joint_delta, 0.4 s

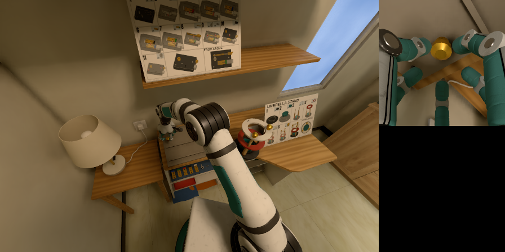R joints -44 50 77 0 47 -73, 542 463 70, 7 6 -100, -45 89 3, 49, tips 0 -33 146, 31 -11 147, 20 27 147, -19 26 146, -32 -10 146. Torso joints 674. Camera 19 206 817, 64 13 -75, 20 -98 0

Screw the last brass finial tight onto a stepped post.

R501525459501542499499t500500500i500500500m500500500r501500500l500500500
